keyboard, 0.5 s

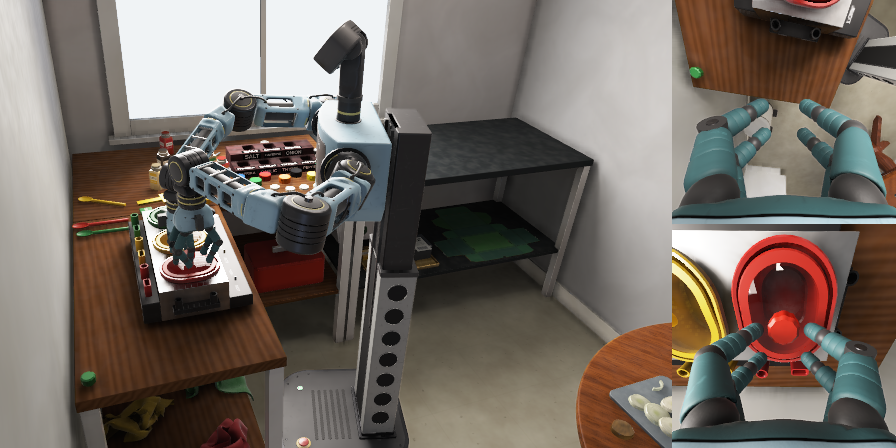R -358 854 1303, -2 100 0, 38 1 -92, 41, tips 19 -28 131, 19 29 131, -19 28 131, -19 -28 131. L -273 735 1114, 1 100 0, 86 -1 51, 31, tips 18 23 131, 19 -24 131, -19 -23 131, -19 23 131. Base. Camera 1013, 3 49 87, 100 -6 0

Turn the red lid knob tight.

R> d19 s9 q62
